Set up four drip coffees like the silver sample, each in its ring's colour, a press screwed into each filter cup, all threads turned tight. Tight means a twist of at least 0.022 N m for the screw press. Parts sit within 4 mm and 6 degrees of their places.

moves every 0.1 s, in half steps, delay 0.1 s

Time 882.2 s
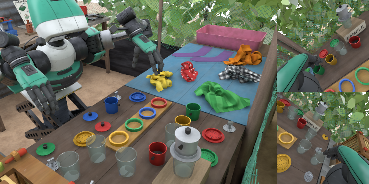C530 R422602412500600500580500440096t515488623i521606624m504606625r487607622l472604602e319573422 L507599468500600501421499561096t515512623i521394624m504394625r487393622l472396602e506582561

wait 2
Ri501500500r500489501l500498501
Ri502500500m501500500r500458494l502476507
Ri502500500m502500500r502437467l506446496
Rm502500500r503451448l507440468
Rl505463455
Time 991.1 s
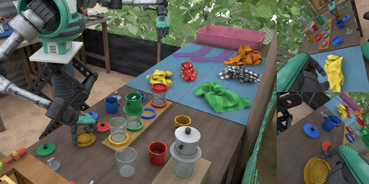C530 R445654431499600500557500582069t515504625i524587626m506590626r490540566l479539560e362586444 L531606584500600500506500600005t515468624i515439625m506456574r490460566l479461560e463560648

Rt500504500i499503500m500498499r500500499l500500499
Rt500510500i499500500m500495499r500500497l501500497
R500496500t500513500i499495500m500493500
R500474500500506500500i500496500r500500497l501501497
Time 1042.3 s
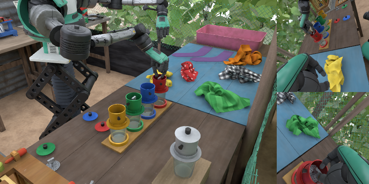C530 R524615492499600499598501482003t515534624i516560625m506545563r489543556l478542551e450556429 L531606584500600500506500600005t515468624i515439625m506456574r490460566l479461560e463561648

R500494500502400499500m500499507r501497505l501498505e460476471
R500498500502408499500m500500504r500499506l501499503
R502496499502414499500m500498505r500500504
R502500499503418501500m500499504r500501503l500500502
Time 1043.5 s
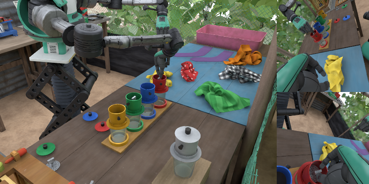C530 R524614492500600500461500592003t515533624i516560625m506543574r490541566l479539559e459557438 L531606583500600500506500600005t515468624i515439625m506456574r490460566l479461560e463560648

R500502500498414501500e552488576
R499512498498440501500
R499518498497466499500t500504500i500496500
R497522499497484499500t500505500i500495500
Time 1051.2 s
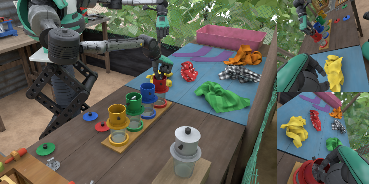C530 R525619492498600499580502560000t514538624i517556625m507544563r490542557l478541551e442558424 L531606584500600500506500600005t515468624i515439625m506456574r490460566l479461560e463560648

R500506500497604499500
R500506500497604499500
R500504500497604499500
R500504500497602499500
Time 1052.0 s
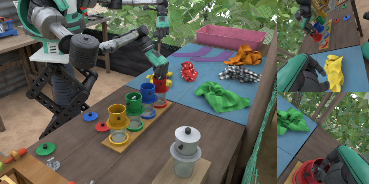C530 R525619492500600500580500441000t514538624i517556625m507545563r490542556l478542551e455567436 L531606584500600500506500600005t515468624i515439625m506456574r490460566l479461560e463560648

R500502500t502507498i500493498
R500500500t500502500i500498500
Rt499499500i500501500
R499496498499496498500t500499500
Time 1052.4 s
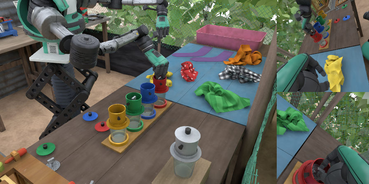C530 R525619492500600500580500440000t515537624i516556626m507545563r490543556l478542551e455567437 L531606584500600500506500600005t515468624i515439625m506456574r490460566l479461560e463560648

R500486500500472500500t500498500i500502500e487482480
R500476500500444500500i500502500e470472462
R499476498500414500500t500499500e450468449
R499482498501394502500m500499503r500498502l500499502e440468449
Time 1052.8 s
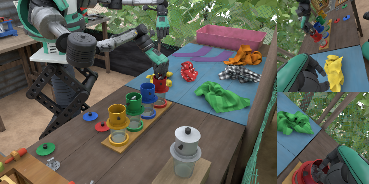C530 R525616492500600499591500458002t514535624i517558626m507545563r490543556l478542551e452563433 L531606584500600500506500600005t515468624i515439625m506456574r490460566l479461560e463561648

R499488498501392502500t500499500i499501500r500498506l501498505e449466459
R500494500502396499500i499501500m500499507r500498506l500499504e467458471
R502498499502404499500m500500503r500500503l500499502e485460484
R503496498503412501500t501499500m500498505r500500502l501498503
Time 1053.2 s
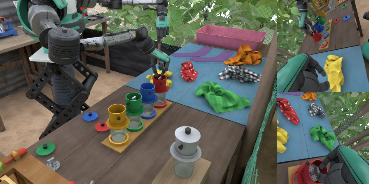C530 R524614492499600498594502533003t514534624i516560626m507544567r490541561l478540555e442556424 L531606583500600500506500600005t515468624i515439625m506456574r490460566l479461560e463561648

R502498499503416501500m500499504r500500502
R500500500503416501500m500499504
R500500500501412502500r500500502l500500502
R501500502500406500500m499501502r500500502
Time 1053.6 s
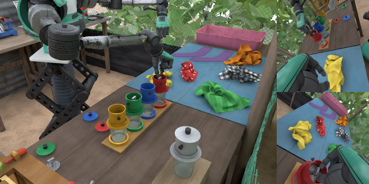C530 R524614492499600499556501583003t515533624i516560626m507543572r490540563l479538557e444554425 L531606583500600500506500600005t515468624i515439625m506456574r490460566l479461560e463561648

R501500502500396500500r500500502
R499500503501386502500l500501501e577508569
R499498503501380502500r500500501
R498498501500382500500
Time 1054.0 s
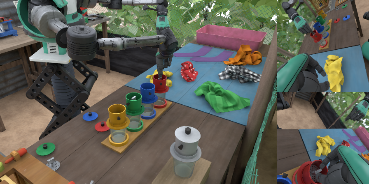C530 R525614492500600499483501599004t515533624i516560626m506544574r490540565l478538559e457558436 L531606583500600500506500600005t515468624i515439625m506456574r490460566l479461560e463561648

R498500501498392501500
R500502500498406501500e551488581
R499510498498434501500
R499518498497462499500t500503500i501496500
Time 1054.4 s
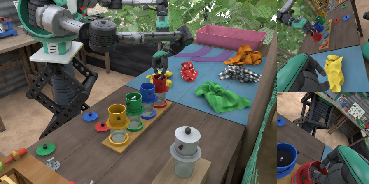C530 R525614493500600501418499557004t515533624i516560626m506544574r490540566l478539560e470557454 L531606584500600500506500600005t515468624i515439625m506456574r490460566l479461560e463561648

R501520497497482499500t500505500i501494500
R501516497i501494500
R500510500t500505500i500496500
Rt500504499i500495498
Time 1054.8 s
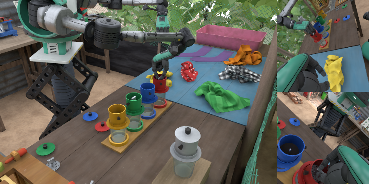C530 R525618492500600500409500541000t515536625i516557626m506544574r490540566l478539560e472558459 L531606583500600500506500600005t515468624i515439625m506456574r490460566l479461560e463561648

Rt500508497i501490496m501500497r500500498l501500498
Rt501512495i502487494r500500497
Rm500500497r500500497l501501497
Rt501513496i502487496m500500497r500500497
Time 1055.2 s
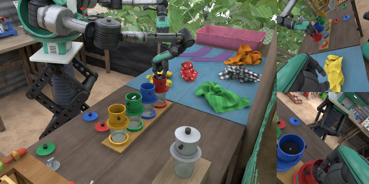C530 R525619492500600500409500542000t515537624i516555626m507544572r490540564l479539558e472558459 L531606584500600500506500600005t515468624i515439625m506456574r490460566l479461560e463561648

R499500498500502500500m500500497r500500497l501500498
R499500498500512500500m500500497r500500497l500500498
R500504500500548500500
R500504500499582498500t502513496i502487495m500500497r500500497l500500498
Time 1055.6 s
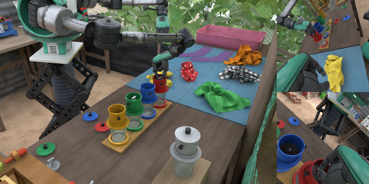C530 R525619492500600499411500545000t514537624i516555626m506544568r490540561l479540555e472558458 L531606584500600500506500600005t515468624i515439625m506456574r490460566l479461560e463561648

R499502498499600498500
R499502498502604499500i502488495m500500497r500501497l500501498
R502504499502604499500
R502504499500604500500t504513496m500501498l500501499
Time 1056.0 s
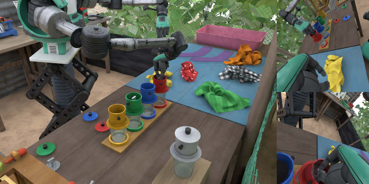C530 R524619493500600499458501591000t514537624i516554626m506544565r490540558l479540553e462561442 L531606583500600500506500600005t515468624i515439625m506456574r490460566l479461560e463561648

R499502498499604498500
R499504498501604497500r499501499l500501499
R499504498501602497500
R500504500502602499500
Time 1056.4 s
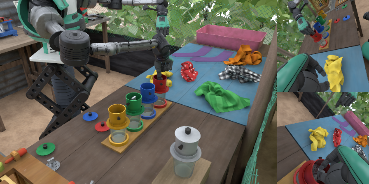C530 R525619492499600498532502595000t514537624i516554626m506545563r490541557l478541552e448561428 L531606584500600500506500600005t515468624i515439625m506456574r490460566l479461560e463561648

R498504501502602499500
R498504501501602497500
R499504503499604498500
R501504502499604498500
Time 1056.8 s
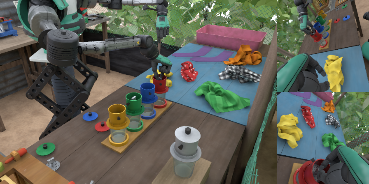C530 R525619492499600499588501547000t514537624i516554626m506545563r490542556l478542551e441559424 L531606584500600500506500600005t515468624i515439625m506456574r490460566l479461560e463561648

R503504501499604498500
R502504499499604498500
R500504500497604499500
R500502500497582499500
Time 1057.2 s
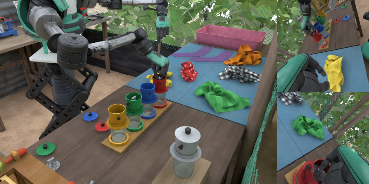C530 R525619492500600501596501473000t514537624i516554625m506545563r490542556l478542551e449564430 L531606584500600500506500600005t515468624i515439625m506456574r490460566l479461560e463561648

R500502500497540499500
hold
R499502498498502501500
hold
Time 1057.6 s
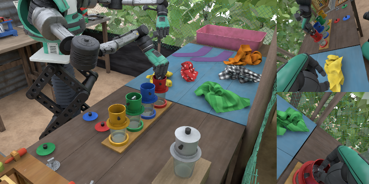C530 R525619492500600500580500440000t514537624i516554626m506545563r490542556l478542551e455568437 L531606584500600500506500600005t515468624i515439625m506456574r490460566l479461560e463561648

hold
Re503494501
Rt502507498i501494498r500501500
Rt501500500i500499500r500500499
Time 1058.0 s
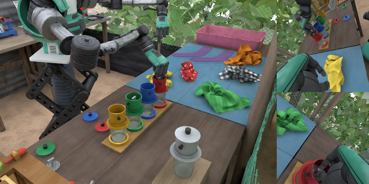C530 R525619492500600500580500440000t514537624i516554626m506545563r490542556l478542551e455567437 L531606584500600500506500600005t515468624i515439625m506456574r490460566l479461560e463561648

R500500500t500499500i500501500r500499500
R500498500t500498500i500501500r500499500
R500492500500486500500t500498500i500502500
R500480500500460500500t500498500i499503500r500501500
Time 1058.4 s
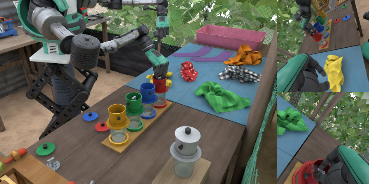C530 R525619492499600500580500441001t514534625i516556626m506545563r490541556l478542551e455567437 L531606584500600500506500600005t515468624i515439625m506456574r490460566l479461560e463561648

R499476498500432500500t500498500i499503500
R497480499501406502500t501499500i500503500m500498503r500499502l500499503
R497486499503394501500t501500500m500499504r500499506e443464449
R500492500502396499500i500502500m500498505r500499505l501498506e453466461
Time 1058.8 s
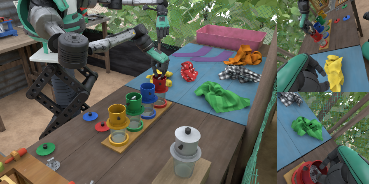C530 R525615492499600499600501492004t514532625i516559626m507544565r490541557l478541553e448563429 L531606583500600500506500600005t515468624i515439625m506456574r490460566l479461560e463561648

R502496499502402499500m500500506l501499503e470472477
R502498499503408501500r500500502l500500503
R501500497503414501500m500501504r500500502l500500502
R502498499502414499500r500500502
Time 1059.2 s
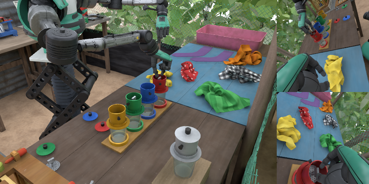C530 R524614492499600499580502559004t515533625i516561626m507543572r490540562l478540557e441557424 L531606584500600500506500600005t515468624i515439625m506456574r490460566l479461560e463561648

R500498500503410501500m500500502r500500502
R500500500501406502500r500500502l501500501
R501500502500398500500r500500502
R499500503500390500500e571510561
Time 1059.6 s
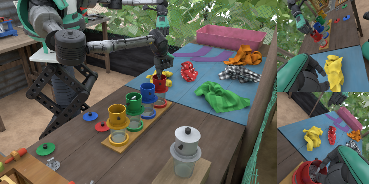C530 R525614492500600499526501597004t515533625i516561626m507543574r490540565l479540559e447559427 L531606583500600500506500600005t515468624i515439625m506456574r490460566l479461560e463561648

R498500501501386502500l500499501
R498498501501384502500e580494586
R497500502498392501500
R500500500497406499500e556482578
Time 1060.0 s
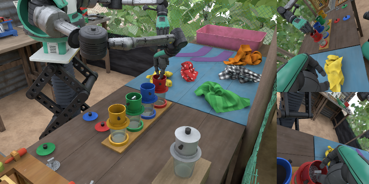C530 R524614493500600501445499584004t515533625i516561626m507543574r490540566l479539560e462561442 L531606583500600500506500600005t515468624i515439625m506456574r490460566l479461560e463560648

R499508498498432501500
R499516498498458501500t500503500i500497500
R499522498497480499500t500506500i500494500
R500518500t500506500i500494500
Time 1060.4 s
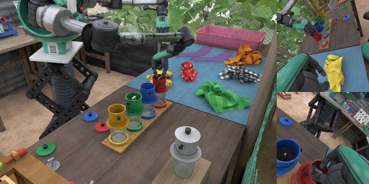C530 R524617493500600500415500553002t515534625i516559626m507543574r490540566l479539560e470559455 L531606584500600500506500600005t515468624i515439625m506456574r490460566l479461560e463560648

R499512498t500506500i501493500
Rt501503499i501495499
Rt501508497i501491497m500500499r500500499l500501498
Rt501513495i502487495m500500497r500500497l501500497
R500500500500502500500t501514495l501501497
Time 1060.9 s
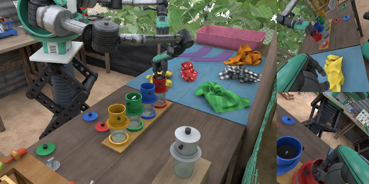C530 R524619492500600500414500552000t515536625i516555626m507544574r490540566l478539559e471560456 L531606584500600500506500600005t515468624i515439625m506456574r490460566l479461560e463560648

R500500500500530500500i502488495m500500497r500500497l501501497
R500502500500564500500m500500497r500500497
R501504497500586500500t502512496m500500497l500500498
R501502497499598498500m500500497r500500497l500500498
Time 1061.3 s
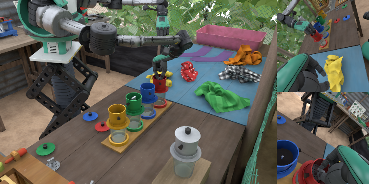C530 R524619493500600499428500570000t514538624i516555626m507544570r490540562l479540556e468561451 L531606584500600500506500600005t515468624i515439625m506456574r490460566l479461560e463560647

R501502497499602498500
R501502497502604499500t503512496m500500497r500501497l500501498
R500502500502604499500
R499504498501604497500m500500497r500501498l500501498
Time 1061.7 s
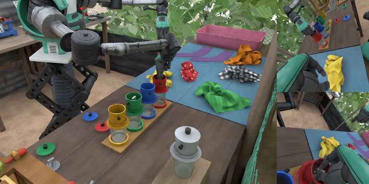C530 R525619492499600499494501600000t514538624i516555626m507544567r490540559l479540553e454563435 L531606584500600500506500600005t515468624i515439625m506456574r490460566l479461560e463560648

R499504498501602497500
R499504498501602497500
R498504501502602499500m500501499r499501499
R498504501500602500500
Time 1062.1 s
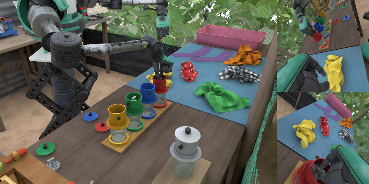C530 R525619492500600499564501577000t514538624i516555626m507544564r490541557l478541551e442561425 L531606584500600500506500600005t515468624i515439625m506456574r490460566l479461560e463560648

R498504501499604498500
R501504502499604498500
R501504502499604498500
R500504500499604498500
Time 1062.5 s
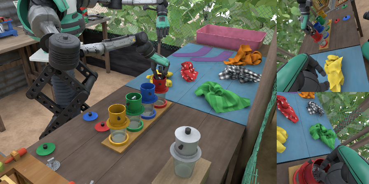C530 R525619492499600500599501511000t514538624i516555626m507545563r490542556l478541551e443563426 L531606584500600500506500600005t515468624i515439625m506456574r490460566l479461560e463560647

R500504500497604499500
R500504500497582499500
R500502500497540499500
hold
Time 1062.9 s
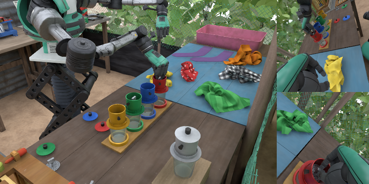C530 R525619492500600500583500444000t514537624i516555626m507545563r490542556l478541551e453570436 L531606584500600500506500600005t515468624i515439625m506456574r490460566l479461560e463560647

R499504498498502501500
hold
hold
R500502500t502506498i501494498
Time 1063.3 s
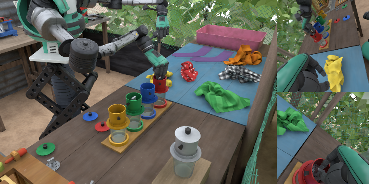C530 R525619492500600500580500440000t514537624i516555626m507545563r490542556l478541551e454571437 L531606583500600500506500600005t515468624i515439625m506456574r490460566l479461560e463560648

R500500500t500499500i500499500
Ri500501500
R499496498501494502500t500499500i500502500
R498486501501474502500t500499500i500502500
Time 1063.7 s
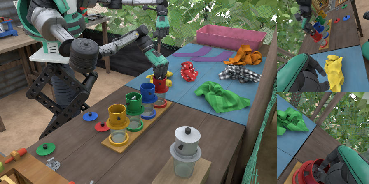C530 R525619492500600500580500441000t514536625i516556626m507545563r490542556l478541551e454571438 L531606584500600500506500600005t515468624i515439625m506456574r490460566l479461560e463560648

R500476500500448500500t500498500i499503500e473472463
R499476498500418500500t500497500e456462448
R499484498501396502500t501498500i500503500m500499503r500499502l500499502e445464445
R499490498503392501500m500498504r500499504l501497503e447470456
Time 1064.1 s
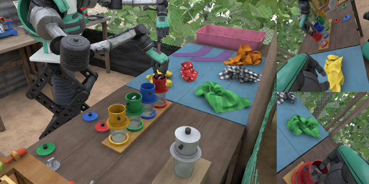C530 R525615492499600499599501483004t514533625i516559626m507545563r490542556l478541551e448566431 L531606584500600500506500600005t515468624i515439625m506456574r490460566l479461560e463561648

R500494500502398499500m500499507l501498505e463470469
R502496499502404499500r500499506
R502498499503408501500
R502498499503410501500m499500502r500500504l500500502
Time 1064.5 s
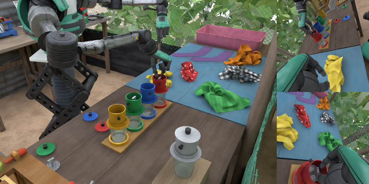C530 R524615492499600498584502554004t515533625i516561626m507543570r490540563l479539556e441560424 L531606584500600500506500600005t515468624i515439625m506456574r490460566l479461560e463561648

R502498499503408501500m499500502r500500502l500500502
R500500500503406501500m500500502r500500502
R501500502503398501500m500500502l501500502
R499500503500390500500m500500502e569508558
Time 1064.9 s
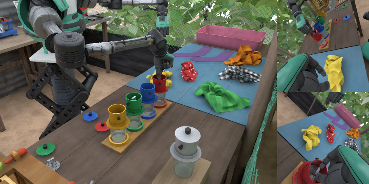C530 R524614492499600499530501595004t515533625i516561626m506543573r490540566l478539559e446562427 L531606583500600500506500600005t515468624i515439625m506456574r490460566l479461560e463561648

R499498503500384500500
R499498503501382502500e583490587
R498500501501390502500
R500498500498400501500
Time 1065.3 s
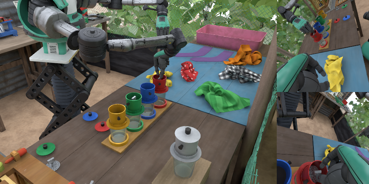C530 R525614493500600500449499586004t515533625i516561626m506543574r490540566l479539560e461562442 L531606583500600500506500600005t515468624i515439625m506456574r490460566l479461560e463561648

R499506498498422501500e542488568
R499516498497450499500t500501500i500498500
R499522498497474499500t500506500i500494500
R499520498i500494500
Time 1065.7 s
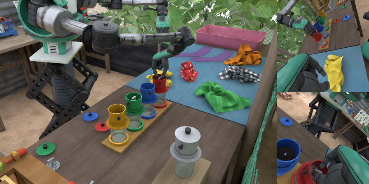C530 R525616493500600500414500551003t515533625i516560626m506543574r490540566l479539560e471560456 L531606584500600500506500600005t515468624i515439625m506456574r490460566l479461560e463561648

R499512498t500505500i501493500
Rt500502499i501496499
R500502500t501506498i502491497m500500499r500500499l500500499
Rt501511496i502488495m500500497r500500497l500500497
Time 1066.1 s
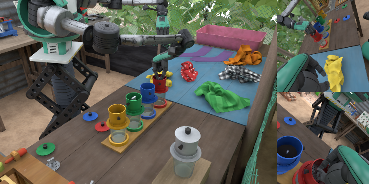C530 R524619492500600500413500550000t515536625i516556626m506543574r490540566l479539560e471561457 L531606584500600500506500600005t515468624i515439625m506456574r490460566l479461560e463561648

Rt501514495i502487495l501500497
R500502500500522500500m500500497r500500497
R500504500500554500500m500500497r500500497l501501497
R499504498499582498500t502512496m500500497
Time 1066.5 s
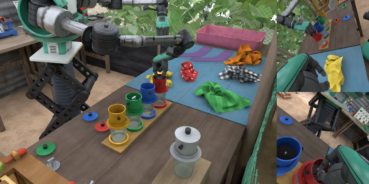C530 R525619493499600499419500559000t514538624i517555626m506543571r490540563l479539557e470562456 L531606584500600500506500600005t515468624i515439625m506456574r490460566l479461560e463561648

R499506498499596498500m500500497r500500497l500500498
R499506498500602500500m500500497r500501497l500500498
R502504499500604500500
R502504499502604499500t503512496m500500497r500501497l500501498
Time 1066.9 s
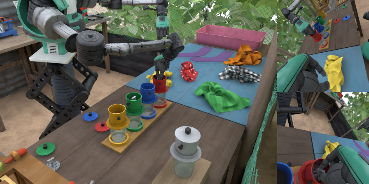C530 R525619493499600499477501597000t514538624i517555626m506543567r490540559l479540553e460565441 L531606584500600500506500600005t515468624i515439625m506456574r490460566l479461560e463561648

R499506498501604497500
R499506498499604498500
R499506498499602498500t503512496m500501498r500501499l500501499
R498508501502602499500
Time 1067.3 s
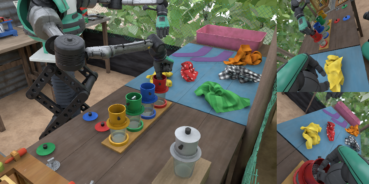C530 R525619492499600498551502586000t515538624i517555626m506544564r490541557l478541552e445564428 L531606584500600500506500600005t515468624i515439625m506456574r490460566l479461560e463561648

R498508501502602499500
R498508501499602498500r499501499
R498508501497604499500
R498508501499604498500
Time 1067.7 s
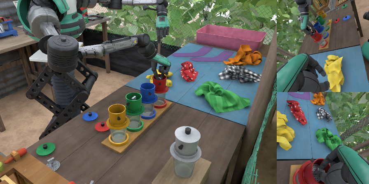C530 R525619492499600499596501528000t514538624i517555626m506545563r490542556l478541551e441564425 L531606584500600500506500600005t515468624i515439625m506456574r490460566l479461560e463561648

R501508502499604498500
R500508500497604499500
R500508500498604501500
R500508500498604501500t505512496r500501500
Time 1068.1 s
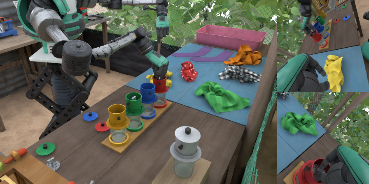C530 R525619492500600500589500454000t514538624i517555626m506545563r489542556l478542551e449571433 L530606584500600500506500600005t515468624i515439625m506456574r490460566l479461560e463561648

R500506500497598499500
R498506501496562501500
hold
R497506499499504503500
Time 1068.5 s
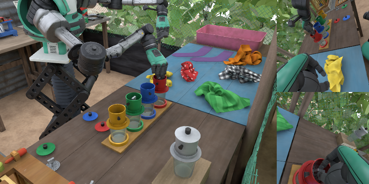C530 R525619493500600500551500414000t514537624i517555626m506545563r490543556l478542551e458578447 L531606584500600500506500600005t515468624i515439625m506456574r490460566l479461560e463561648

hold
hold
R500504500500482500500e493490483
R500502500500466500500
